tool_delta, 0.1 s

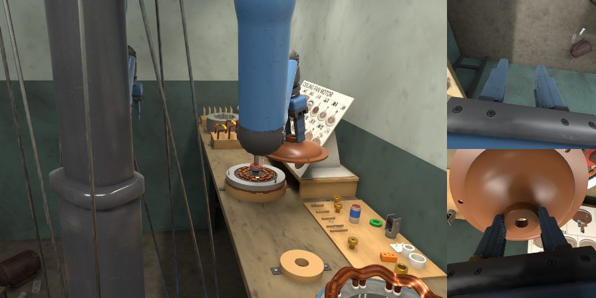R 214 288 1002, 22 97 13, -53 1 85, 48. L -328 299 1234, -3 97 25, -99 -1 -10, 40. Base. Camera 515, 1 32 95, 100 -2 0

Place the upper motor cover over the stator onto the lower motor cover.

R504551496495500486490 L500500500 B500500500
